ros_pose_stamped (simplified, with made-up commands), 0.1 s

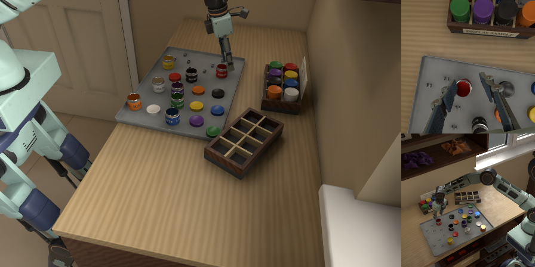R 609 389 82, 24 7 -97, 29 -96 0, 56. Base. Camera 613 -589 637, -7 72 -69, 99 12 3
pose: {position: {x: 0.6089, y: 0.3893, z: 0.0815}, orientation: {x: -0.981, y: -0.144, z: -0.127, w: 0.016}}
gripper: {position: 0.0560}
base: {forward: 0.0000, left: 0.0000, turn_left: 0.000}

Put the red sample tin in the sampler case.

pose: {position: {x: 0.6055, y: 0.3908, z: 0.0819}, orientation: {x: -0.979, y: -0.159, z: -0.126, w: 0.018}}
base: {forward: 0.0000, left: 0.0002, turn_left: 0.001}
